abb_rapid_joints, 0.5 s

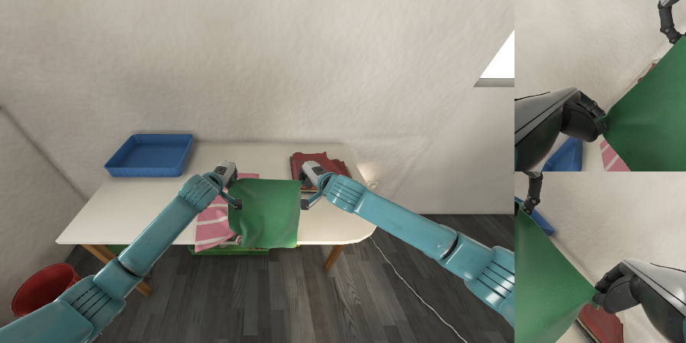R joints 45 39 -59 103 7 -53 58, 573 -156 246, 40 7 -91, 90 16 41, 0, tips 15 47 121, 21 55 126, 6 54 124. L joints 31 15 -38 99 -2 -59 35, 574 86 247, 41 -8 -91, -90 16 -41, 0, tips 17 -45 122, 22 -55 126, 6 -52 124. Torso joints 448. Base. Head 0 42. Camera 112 0 711, 74 0 -67, 0 -100 0
T_ROB_R: MoveAbsJ [45.3,38.6,-59.3,102.8,7.1,-53.0,57.9], vmax, fine, tool0;
T_ROB_R: g_MoveTo 0.0;
T_ROB_R: Set_thumb [15.0,47.0,121.3];
T_ROB_R: Set_index [21.5,55.2,125.7];
T_ROB_R: Set_middle [5.6,53.8,124.2];
T_ROB_L: MoveAbsJ [31.3,15.1,-38.0,99.2,-2.0,-59.4,35.3], vmax, fine, tool0;
T_ROB_L: g_MoveTo 0.0;
T_ROB_L: Set_thumb [17.3,-45.3,122.2];
T_ROB_L: Set_index [22.4,-55.0,125.6];
T_ROB_L: Set_middle [5.6,-51.8,123.5];
Set_torso [447.6];
Set_base [0.0,0.0,0.0];
Set_head [0.0,42.1];

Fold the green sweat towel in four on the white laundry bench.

T_ROB_R: MoveAbsJ [42.5,39.0,-59.6,109.7,3.6,-58.3,60.4], vmax, fine, tool0;
T_ROB_R: Set_thumb [20.5,75.8,103.7];
T_ROB_R: Set_index [19.3,29.9,112.0];
T_ROB_R: Set_middle [4.8,43.6,118.5];
T_ROB_L: MoveAbsJ [26.3,18.7,-37.1,107.6,-2.5,-61.9,35.8], vmax, fine, tool0;
T_ROB_L: Set_thumb [20.2,-75.9,104.2];
T_ROB_L: Set_index [18.7,-29.4,112.0];
T_ROB_L: Set_middle [5.2,-42.2,118.3];
Set_base [29.1,-13.6,0.1];
